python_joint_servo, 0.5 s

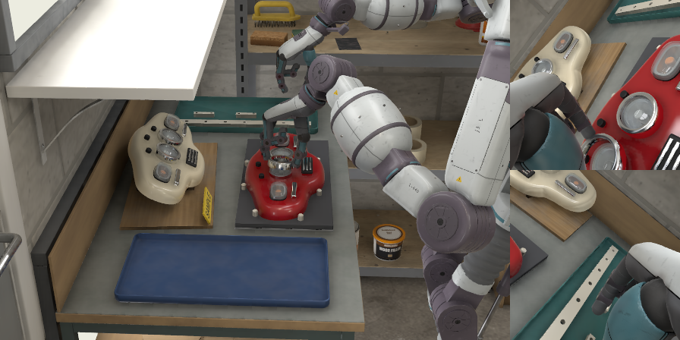R joints -11 52 8 128 41 -61 17, 464 -390 119, 0 0 -100, 98 18 0, 23, tips 21 28 153, 23 88 155, 8 54 93. L joints 26 23 -47 126 1 -87 24, 491 -6 93, 8 16 -98, -90 43 0, 38, tips 22 -18 153, 21 -97 154, 9 -56 78. Torso joints 539. Base. Camera 451 1592 925, 6 -88 -48, -100 -6 -1
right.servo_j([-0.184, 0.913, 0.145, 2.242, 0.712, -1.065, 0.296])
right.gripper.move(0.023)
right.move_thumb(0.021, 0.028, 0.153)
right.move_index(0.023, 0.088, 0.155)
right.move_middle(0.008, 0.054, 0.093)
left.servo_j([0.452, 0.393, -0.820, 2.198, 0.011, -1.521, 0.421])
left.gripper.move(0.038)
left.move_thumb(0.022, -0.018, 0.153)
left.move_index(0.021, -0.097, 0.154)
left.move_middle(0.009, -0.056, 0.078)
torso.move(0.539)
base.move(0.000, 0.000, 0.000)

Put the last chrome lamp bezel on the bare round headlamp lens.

right.move_index(0.022, 0.088, 0.155)
right.move_middle(0.008, 0.055, 0.093)
left.servo_j([0.439, 0.409, -0.798, 2.191, 0.044, -1.486, 0.424])
left.gripper.move(0.022)
left.move_thumb(0.021, -0.033, 0.151)
left.move_index(0.023, -0.082, 0.152)
